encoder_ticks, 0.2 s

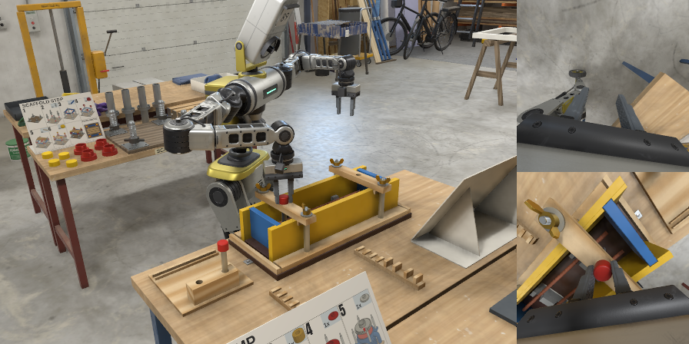R joints 51 88 -56 128 -95 87 98, 313 -352 969, 1 -2 -100, -85 -53 0, 29. L joints 85 102 -78 130 -84 95 110, 269 400 1031, 0 0 -100, 99 -15 0, 50. Torso joints 452. Base. Camera 857 -1526 1604, -43 81 -39, 89 45 -5
2627,3046,1406,3507,962,3036,3163,29,3012,3213,1165,3529,1087,3125,3294,50,452,0,0,2048

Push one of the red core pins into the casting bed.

2626,3046,1405,3507,960,3034,3163,44,3012,3213,1165,3528,1087,3125,3294,50,451,0,0,2048
